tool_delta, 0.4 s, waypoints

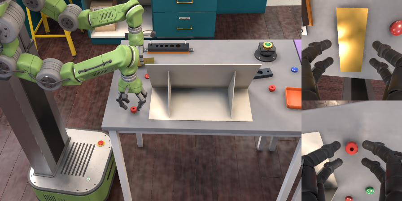R -140 1052 1019, 0 100 0, -98 0 18, 37, tips 18 -27 146, 18 26 146, -18 26 146, -18 -26 146. L -126 1052 1332, 0 100 0, 2 0 -100, 72, tips 18 44 147, 18 -44 146, -18 -44 146, -18 44 146. Base. Camera 1961, -4 71 70, 100 6 0

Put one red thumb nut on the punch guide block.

R500500522500500501492t500504500i500496500m500496500r500504500 L500500518500500500489t500495499i500505500m500505500r500495500 B500500500
